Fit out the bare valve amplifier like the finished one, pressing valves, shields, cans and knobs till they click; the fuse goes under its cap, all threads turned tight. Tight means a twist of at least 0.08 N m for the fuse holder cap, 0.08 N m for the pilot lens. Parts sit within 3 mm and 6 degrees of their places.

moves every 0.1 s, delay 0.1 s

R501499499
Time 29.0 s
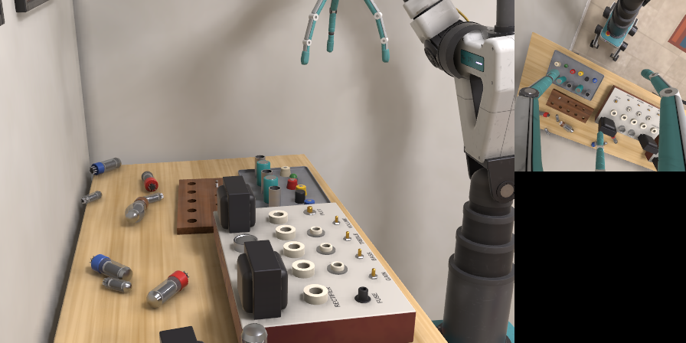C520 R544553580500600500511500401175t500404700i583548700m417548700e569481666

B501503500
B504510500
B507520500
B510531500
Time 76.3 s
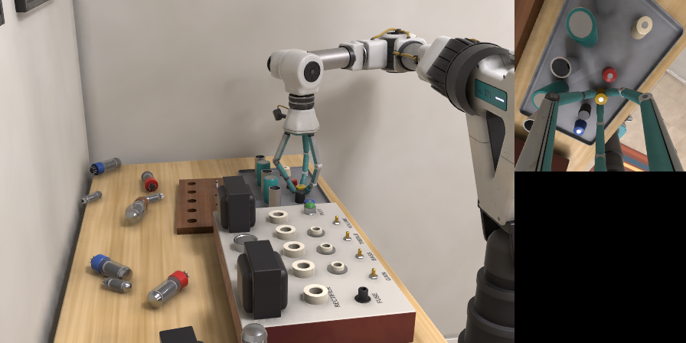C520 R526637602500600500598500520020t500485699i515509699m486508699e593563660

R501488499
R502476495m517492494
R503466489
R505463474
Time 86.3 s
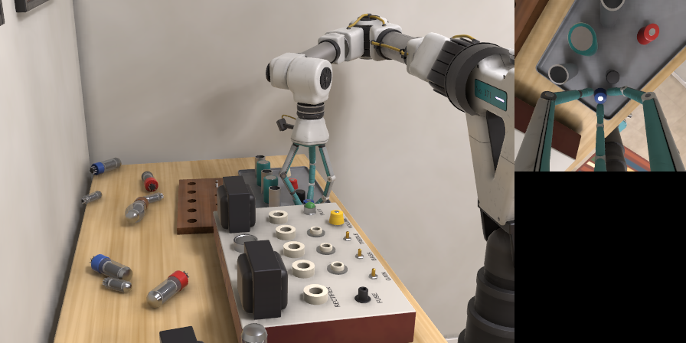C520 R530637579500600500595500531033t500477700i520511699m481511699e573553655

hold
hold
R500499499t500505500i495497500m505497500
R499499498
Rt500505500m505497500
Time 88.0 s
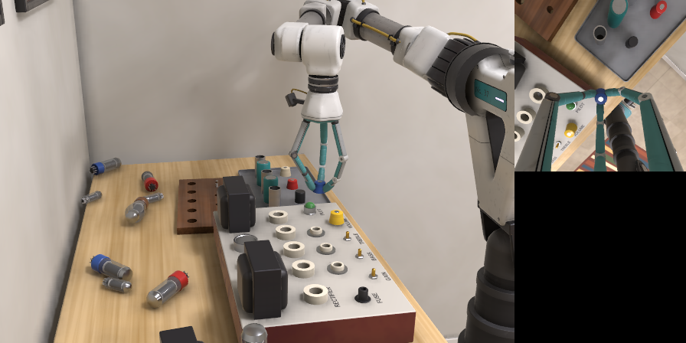C520 R534616554500600501595500530019t500485699i515508699m486508699e552535641

R513488433e455470442
R514490432499501500500e458473437
R514493433e463476434
R513496434499501500500
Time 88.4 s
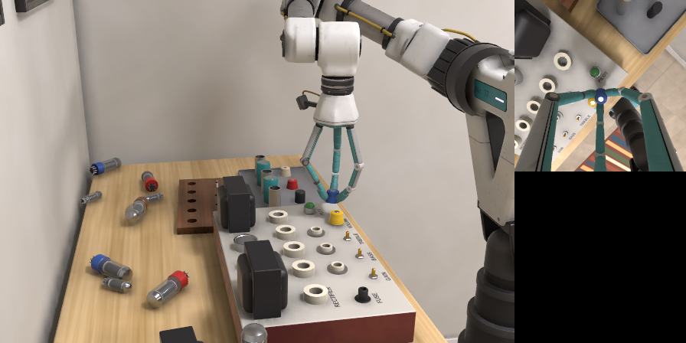C520 R538612530499600501596500529019t500485699i515508699m486508699e533523619

R513500439
R510505453
R507508469
R504506484
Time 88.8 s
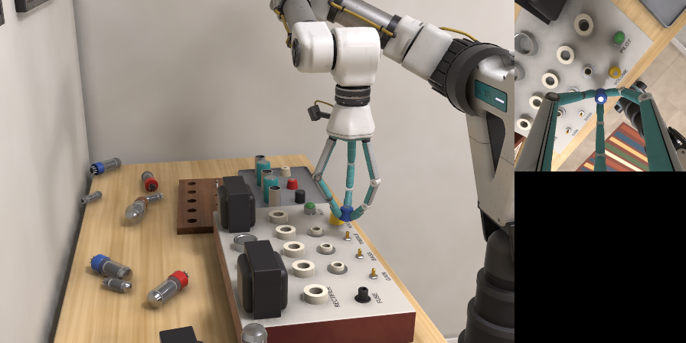C520 R542613511500600501596500528019t500485699i515508699m486508699e523517595

hold
hold
hold
R500503500
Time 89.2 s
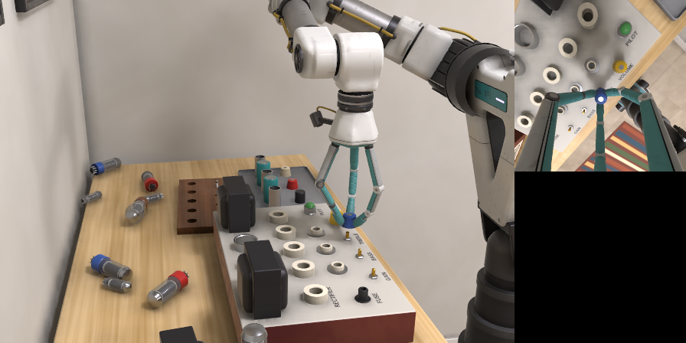C520 R542614508500600500596500528019t500485699i515508699m486508699e521517590

R499506500499500499500
R499509500
R500509500
R501508499
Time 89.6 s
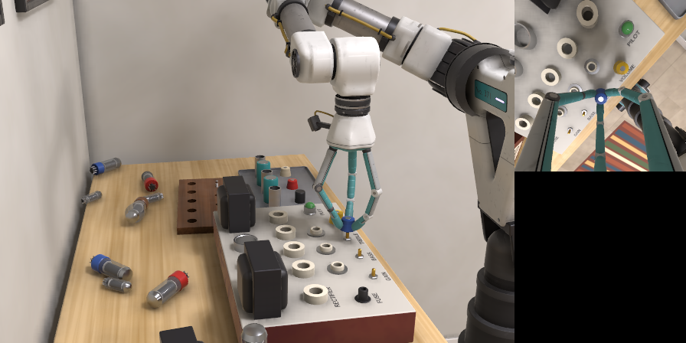C520 R541617509501600499596500528019t500485699i515508699m486508699e521519591

R502508499
R501508499t500512496i481490493m519492493
R501507500
R501504499
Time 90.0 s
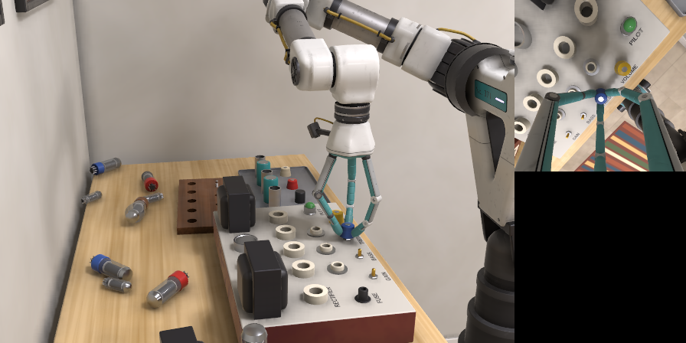C520 R542620508501600499596500528019t500485699i515508699m486508699e520521591

hold
hold
R501502499t500524490i466482483m533483484
R501505499t500540480i448471466m551472467
R501508500t500547474i440466456m559467457
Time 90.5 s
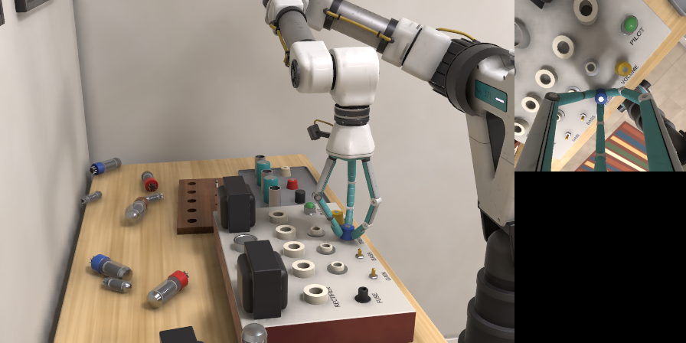C520 R542620508501600499596500528019t500486698i515508699m487508699e519521590

R501511500t500546475i439466456e499502500
R502514500t500545476i440466457e498504498
R502517500t500545475i441465458m557466458e496508498
R501518501e496509499
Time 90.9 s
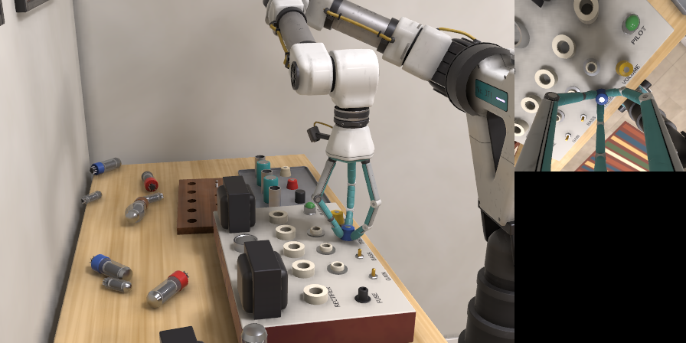C520 R541621508501600499596500528017t500488697i515509698m488508698e519521590

R501519501e495511499
Rt500546477i440467460m556468461
hold
hold
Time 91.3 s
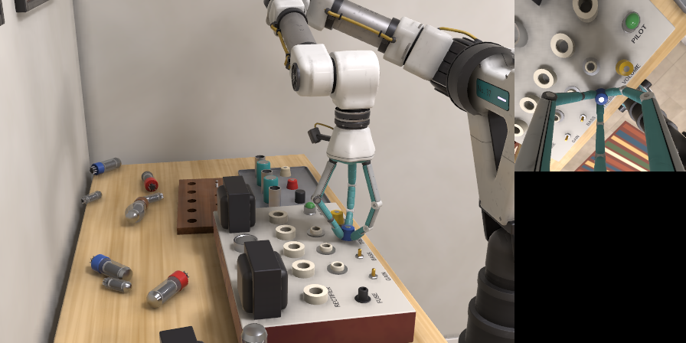C520 R542622508501600499596500528017t500486695i516508697m488507696e519522590

R500512501
R501507501
R501501501
R501497501
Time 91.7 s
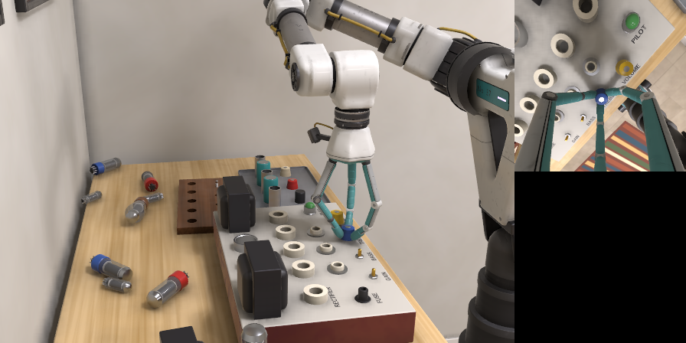C520 R542622508501600499596499528017t500487695i516508697m488507697e519522590

R501496501
hold
hold
hold
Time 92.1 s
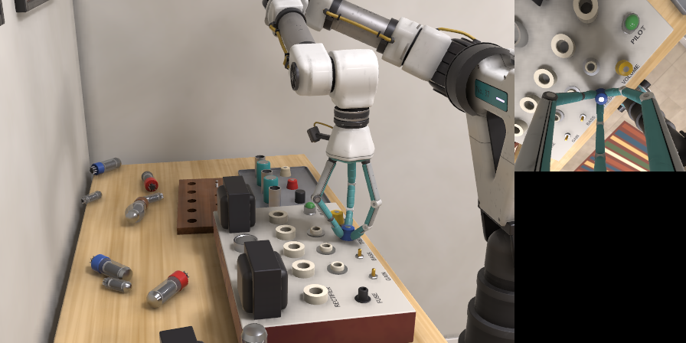C520 R542621508501600499596499528017t500486696i515508697m488507697e519522590

R501498501t500525490i467482485m532482484
R501499501t500501500i500500501m500500501
Rt500499500i501500500m499500500
R500500500t500499500i501501500m499500500
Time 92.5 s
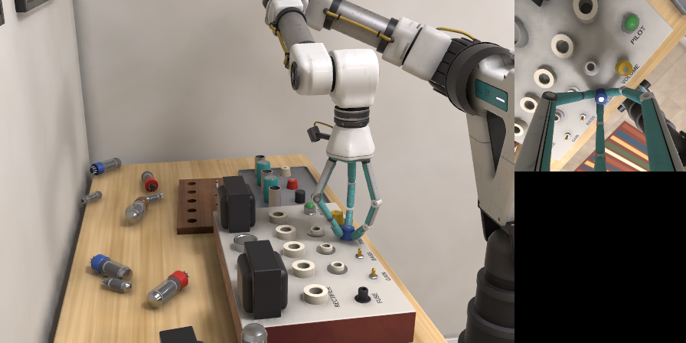C520 R542621508501600499596499528020t500484697i516508698m486508698e519521590

Rt500499499i501501499m500500499
R500500499t500499499i502501499m499501499
Rt500492501i506504501m492505500
Rt500490503m490506501
Ri505504502m492505502
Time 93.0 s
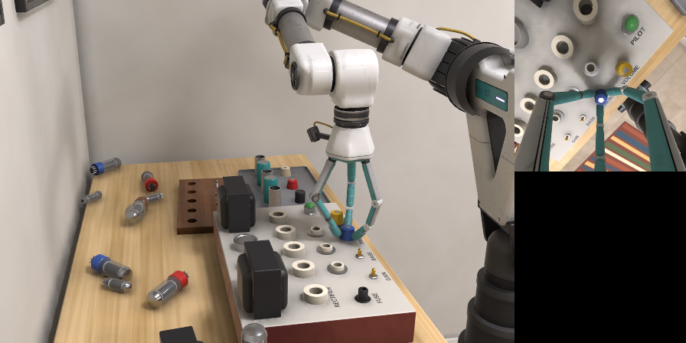C520 R541621509501600499596500528028t500481696i519510697m482510698e519521590

Rm497502501
Rt500499501m500500501
hold
R501497499i498499500m502499500
R501492499t500506499i492495498m508496498
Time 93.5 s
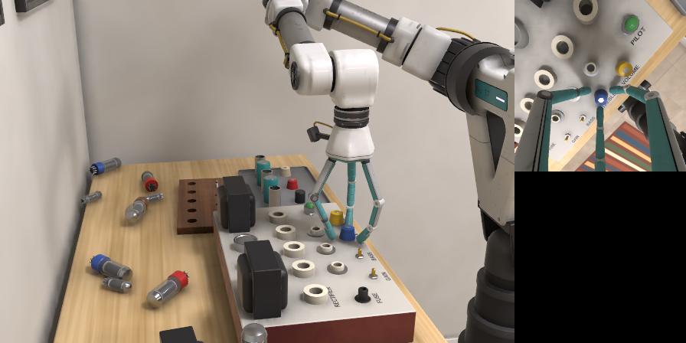C520 R541621508501600499596500528043t500472699i524514699m475514700e519521590

R501482499t500503499i497499499m504498499
R501470500t500499500i502501500m499501500
R499465513500497500500i505503502
R494468536500493500500t500498501e524497551
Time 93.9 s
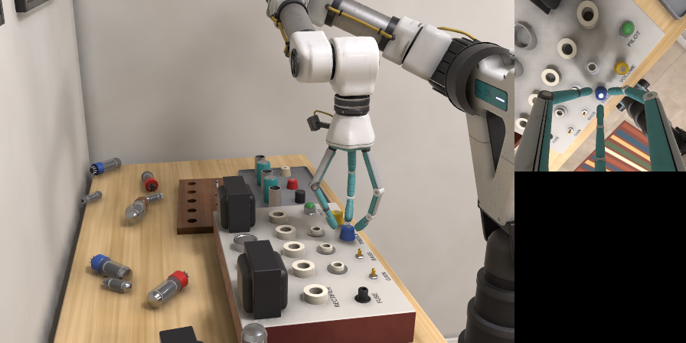C520 R541616509501600499596500528035t500475699i520512698m479512699e521519592

R490476557500489500500e532509573
R489485570500487500500e540519582
R488492574501486500500e545528583
R488497574501486501500e551533577
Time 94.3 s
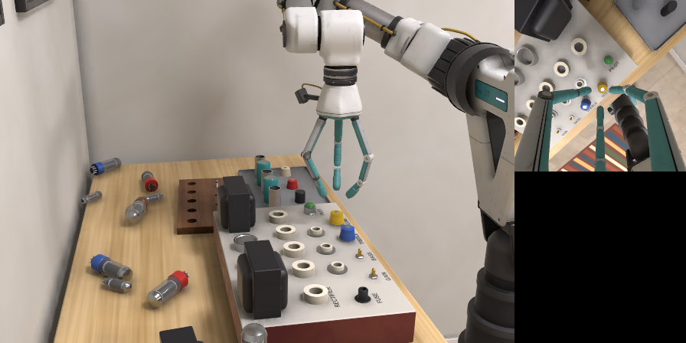C520 R538607525501600499592500539041t500473700i524514700m477514699e531520613

R488499574501486501500e557537571
R488501574501486500500e562540565
R488503574502486500500
R488505573502486500500
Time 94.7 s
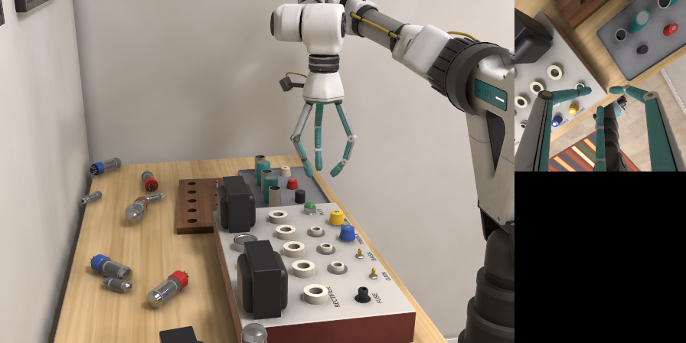C520 R533607555500600498583501555041t500473700i524514700m477514699e550532639

R487507573501486501500
R487508573501486501500
R488510574501486501500
R488512573502486500500
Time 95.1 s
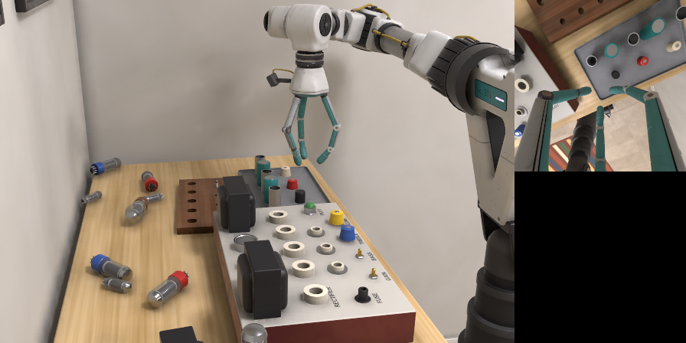C520 R528609581500600498573501568041t500473700i524514700m477514699e572548654

R488516571502487500500
R489521567501487500500
R491523555501488501500e537524504
R495522537501491501500e525518502
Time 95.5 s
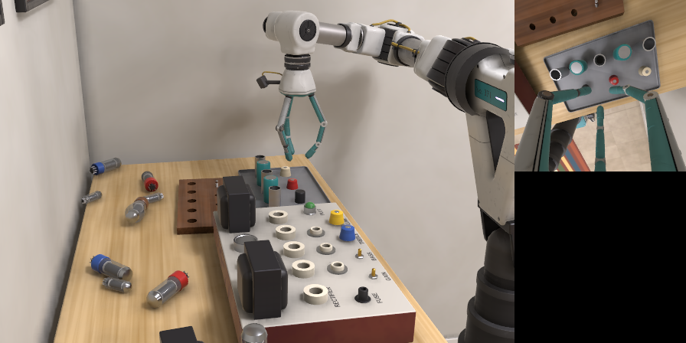C520 R523616605500600499561501579041t500473700i524514700m477514699e590559659

R497516519501494501500
R499509507
hold
hold
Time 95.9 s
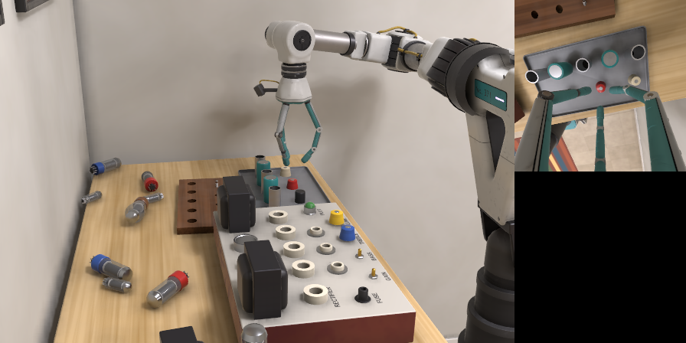C520 R522621613500600499556501583041t500473700i524514700m477514699e596563660

hold
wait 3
R500498498
hold
hold
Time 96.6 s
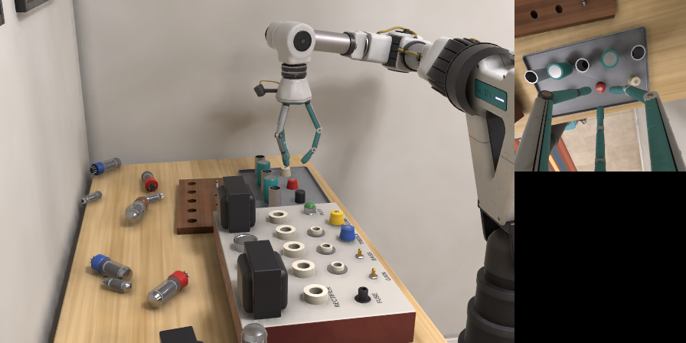C520 R522622613500600499556501583041t500473700i524514700m477514699e596563660

R501498499
hold
hold
R501504499t500501499i498499499
R501510499501500500500t500506499i493496498m506497499
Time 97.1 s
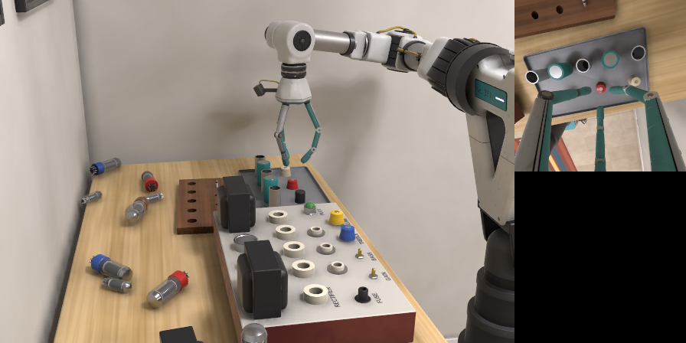C520 R522621613500600499556501583041t500473700i524514700m477514699e596563660

R502521498t500502500i498499500m501499501
R502529498t500502500i497498500m502498500
R502531498t500498501i502501501m499500501
R501527499
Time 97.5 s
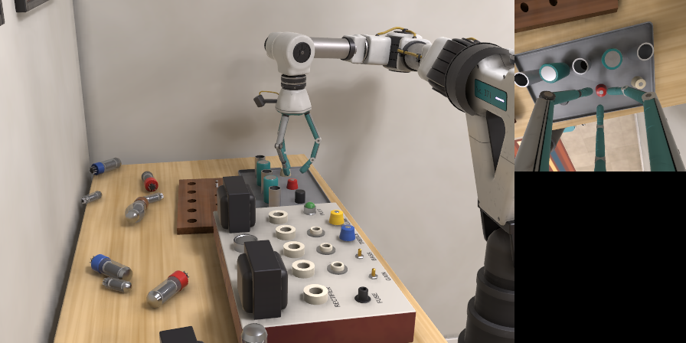C520 R522629613500600500556500583034t500477699i520511699m479512699e597563660

R501520499
R501513499
R501506499
hold
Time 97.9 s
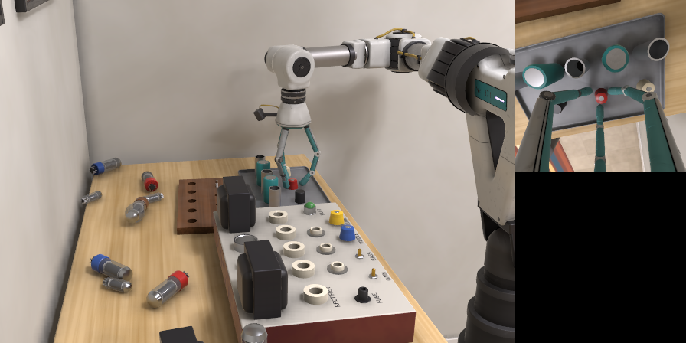C520 R522636613500600500556500583036t500475700i521512700m479512700e597563660

hold
hold
Rt500504500i497498500m503499500
Rt500506500i496497500m505498500
Rt500506500i496497500m505497500
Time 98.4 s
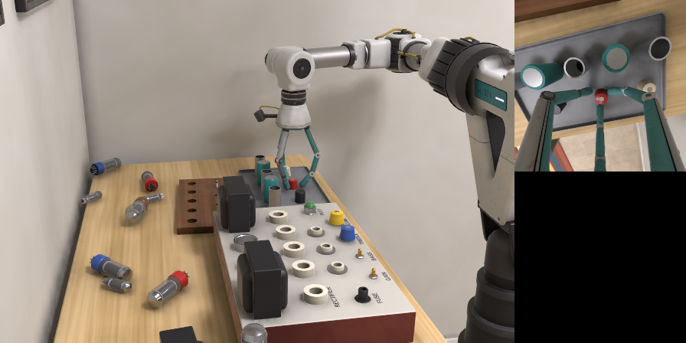C520 R522637613500600500556500583032t500478700i519511700m480511700e597563660

Rt500506500i495498500m505497500
Rt500506500i495498500m505497500
Rt500506500i499500500m501500500
Rt500504498i495496498m506497498
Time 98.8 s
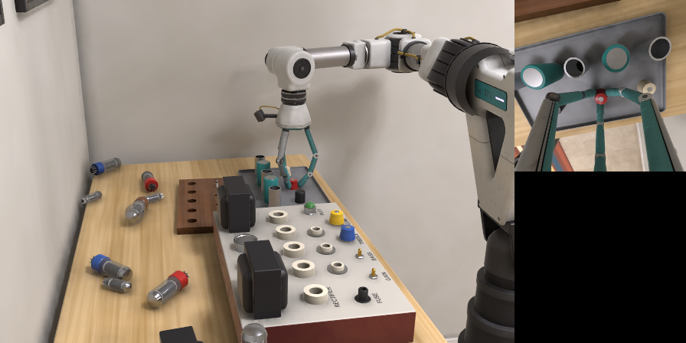C520 R522637613500600500556500583022t500484700i516509700m485509700e597564660

Rt500508496i488492495m513492495
Rt500512495i481488492m519488492
Rt500513495
R501498499m518491493
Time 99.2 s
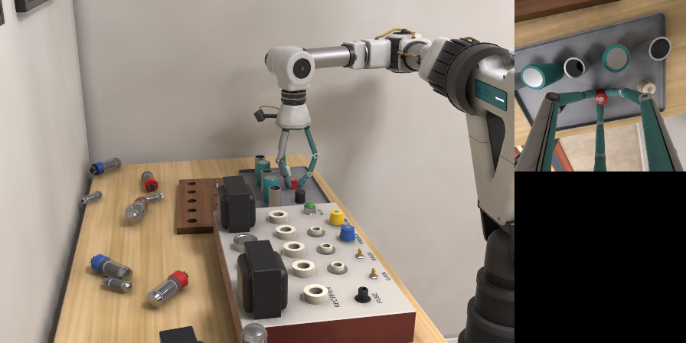C520 R522637613500600500556500583019t500485699i515508699m486508699e597564660

R501494499
R501487498t500512496i482490493
R502474492
R504464483
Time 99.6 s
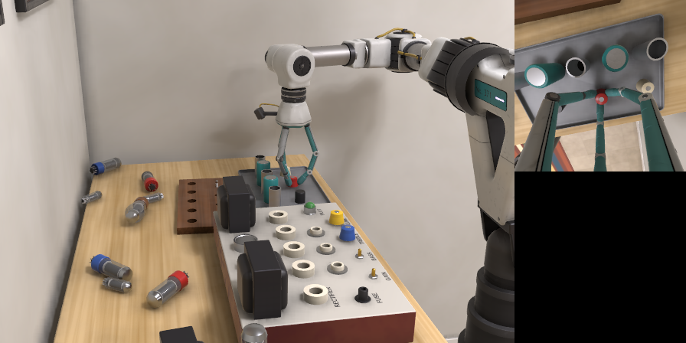C520 R522634612500600500556500583019t500486698i515509699m486508699e597563660

R507461467
R509464453
R511470443
R512475439500499499500
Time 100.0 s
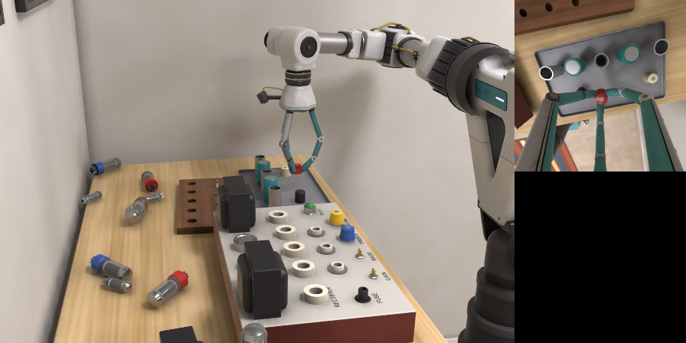C520 R524622601499600500556500583019t500486698i515509699m486508699e592560659

R513480437
R513482436
R513485435e452465479
R513486435
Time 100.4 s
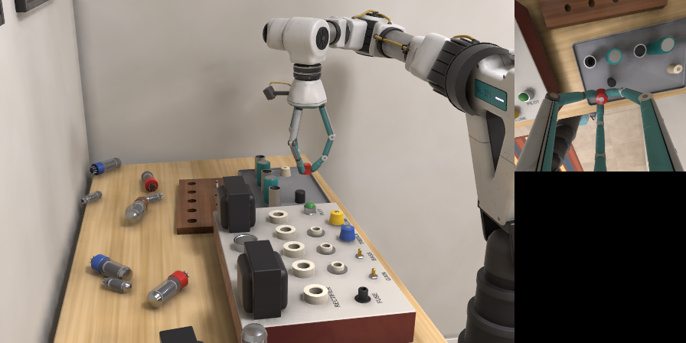C520 R528615579500600501555499584019t500486698i515509699m486508699e575551655

R514487435
R514488435499499500500
R514490435
R513491435t500511497m519492493e451469451
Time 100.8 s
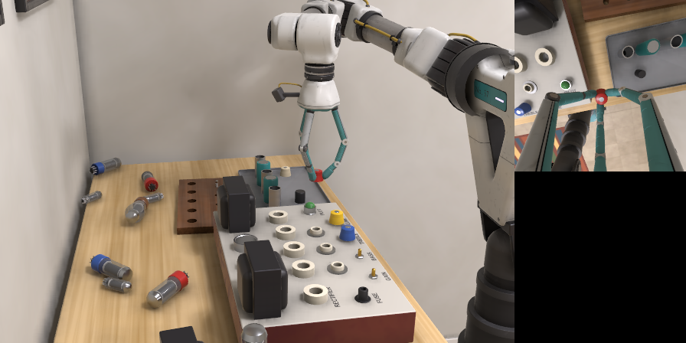C520 R532611557500600501554499584019t500486698i515509699m486508699e554537644

R514492434e453469446
R513492434e457471442
R514493434e460477438
R514494434499499500500e465479435
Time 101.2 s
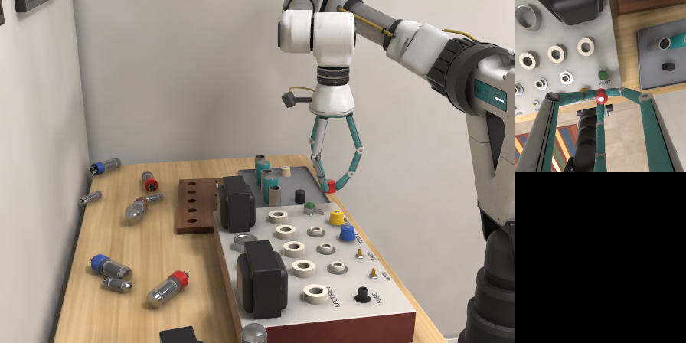C520 R536609537500600501554499584019t500486699i515508699m486509699e536525623

R513496434e470482432
R514497434i481491493m518491493
R514498434
R514499434
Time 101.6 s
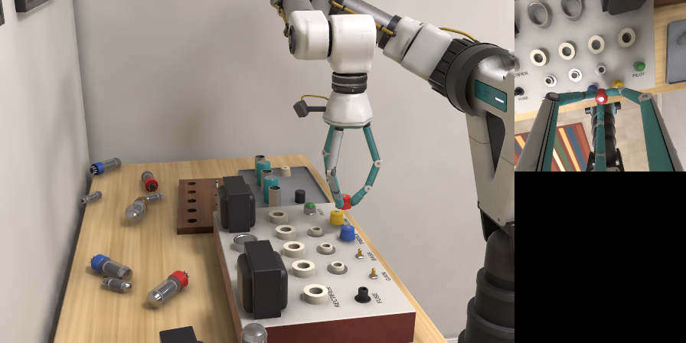C520 R541608511500600501553499585019t500486699i515509699m486508699e524517598

R514501434499499500500e487495432
R513504435e491498433
R513509438e494501437
R512512443e497505441
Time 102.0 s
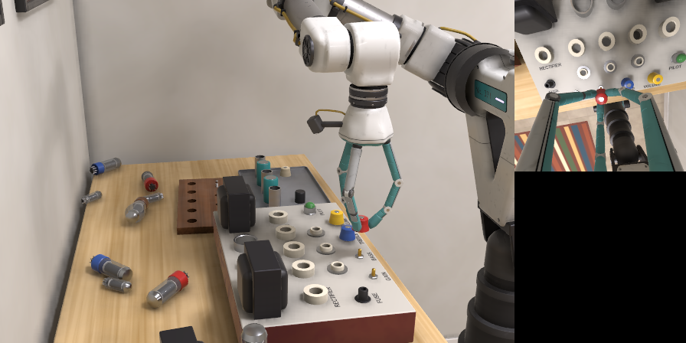C520 R545608488500600501553499585019t500486699i515509699m486508699e519515572

R509515457e498507456
R506515473
R503510488
hold
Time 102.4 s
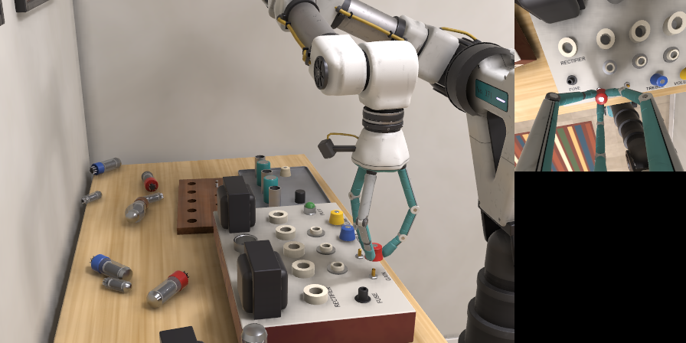C520 R548614474500600501553499585019t500486699i515509699m486508699e518516555

hold
hold
hold
hold
hold
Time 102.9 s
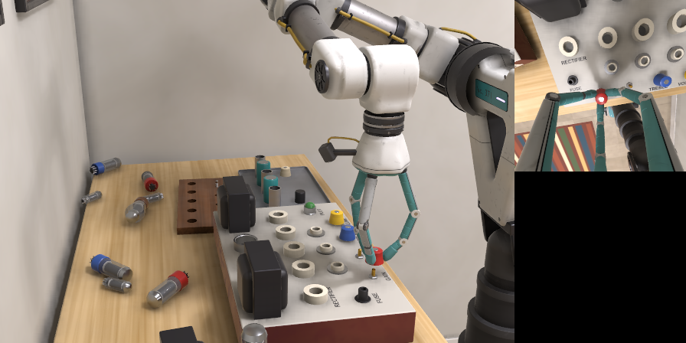C520 R548614474500600500553500585019t500486699i515509699m486508699e518517554

R502500500i481491493m519492493
hold
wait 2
R500503498501500500500
R500506497
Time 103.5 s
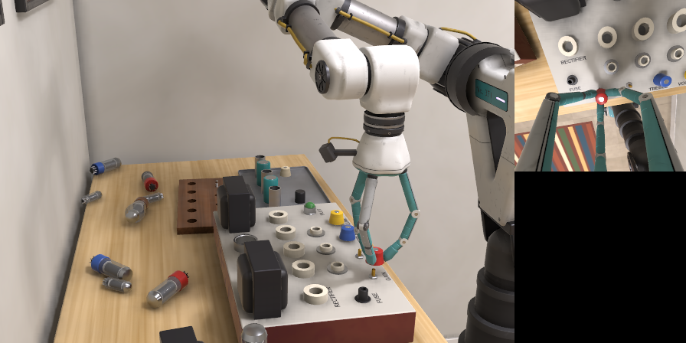C520 R548615474500600500553500585019t500486699i515509699m486509699e518517554

R500508497
R500508498501500501500
R501508499
R501508499
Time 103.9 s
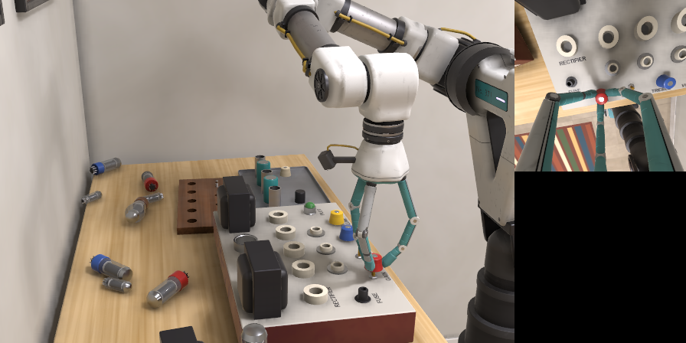C520 R547617474500600501553499585019t500486699i515509699m486509699e518518552

R501507499
R501507499
hold
hold
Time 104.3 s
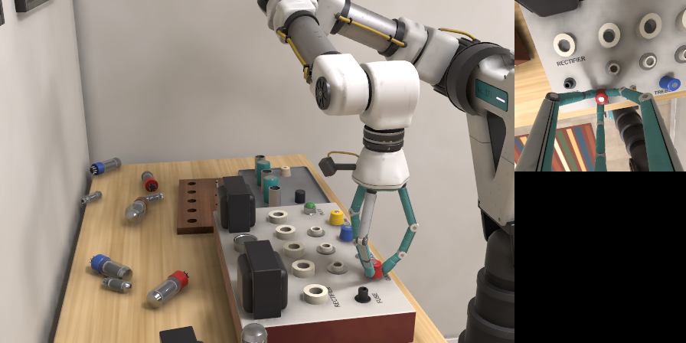C520 R547620474499600501553499585019t500486699i515509699m486509699e517519551

hold
R501502499t501515495i473487489m526489489
R501505499t501530487i456477475m543478476
R501508499t500546475i440467456m559468457
R501511500i439466456m559468457
R501514500i439466455
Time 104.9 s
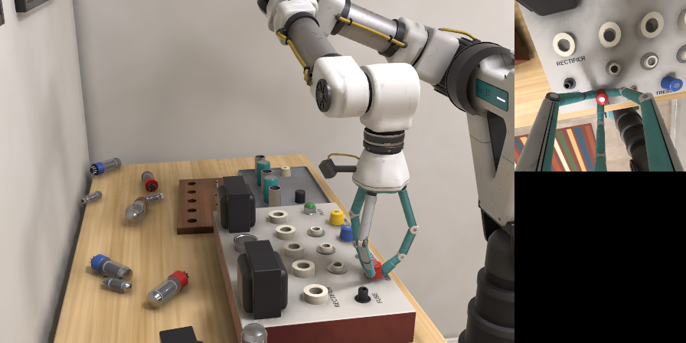C520 R548621473499600501553499585017t500488698i515509699m488508698e517520551

R501517500t500545475i441465458m557466459
R500518501
R500519501
hold
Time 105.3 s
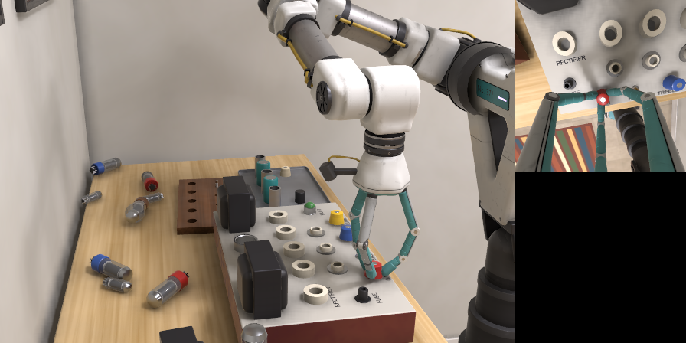C520 R548622473500600501553500585017t500489696i516510697m489509697e517520550

R499518501500499500500
hold
hold
hold
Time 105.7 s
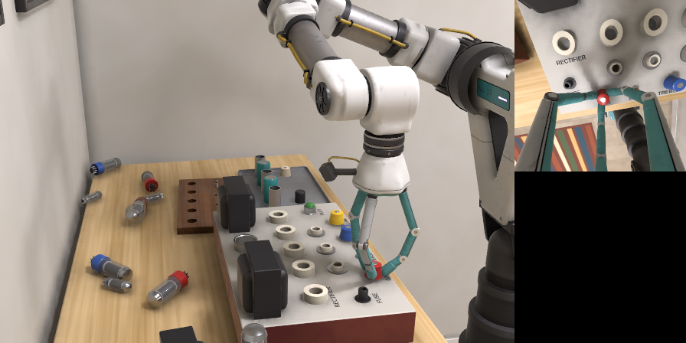C520 R548622473500600501553500585017t500490695i517510697m489509696e517521550

R500512502
R500507502
R500501502
R500497501
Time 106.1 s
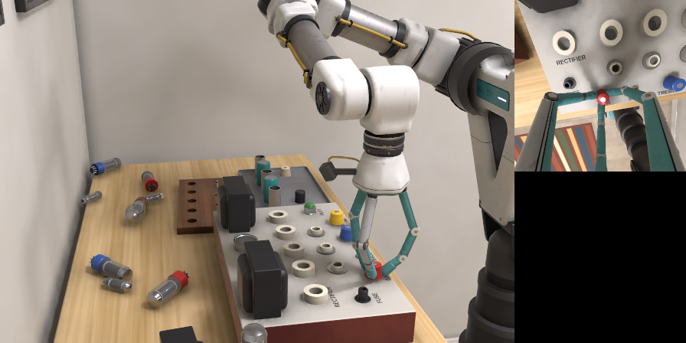C520 R548621473500600501552499585017t500489695i517509697m489509697e517521550

R500496501
hold
R500497501
hold
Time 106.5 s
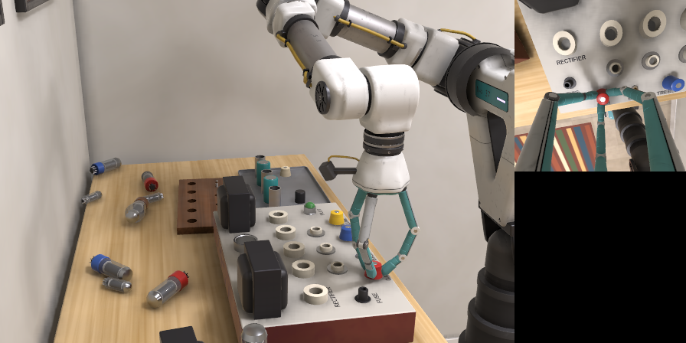C520 R548621473500600501552499585016t500489696i517509697m489508697e517521551

hold
R500498501t500524490i466481485m531481484
R499499501t500501500i500500501m500500501
Rt500499500i501500500m499500500
Rt500499500i501501500m499501500
